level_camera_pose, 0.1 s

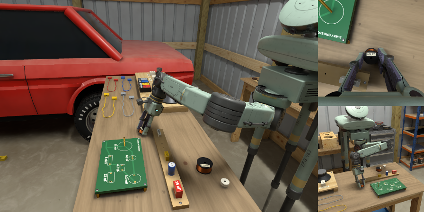R -59 484 745, -36 92 -15, -38 0 92, 36. Base. Camera 512, 1 44 90, 100 -3 0
R485621436464592485462500592036 B500500500

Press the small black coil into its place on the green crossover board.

R485619436466593486462500593027
